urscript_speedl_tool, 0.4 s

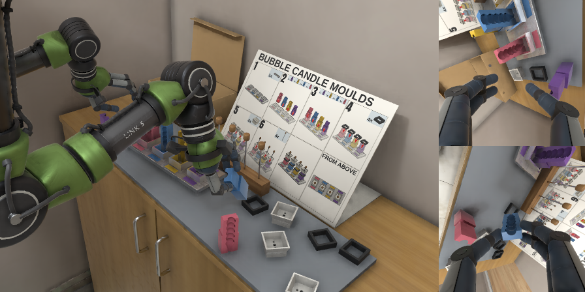R 35 528 714, 40 82 40, 15 -49 86, 26, tips 0 -23 145, 12 21 147, -12 20 146. L -242 530 1039, 51 71 49, -77 62 -10, 46, tips 0 32 146, 12 -31 146, -12 -31 146. Base. Camera 678, 2 54 84, 100 -3 0

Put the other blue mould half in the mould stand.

speedl(in_tool([0.152, 0.056, 0.007, 0.17, 0.03, 1.88]), a=5) # right
rq_move(233) # right
set_thumb([0.000, -0.006, 0.001]) # right
set_index([0.000, 0.000, 0.000]) # right
set_middle([0.000, 0.000, 0.000]) # right
speedl(in_tool([-0.016, 0.059, -0.035, -0.44, 0.49, 1.64]), a=5) # left
rq_move(163) # left
set_thumb([0.000, 0.000, 0.000]) # left
set_index([0.000, 0.000, 0.000]) # left
set_middle([0.000, 0.000, 0.000]) # left
set_base([0.000, 0.000, 0.000])
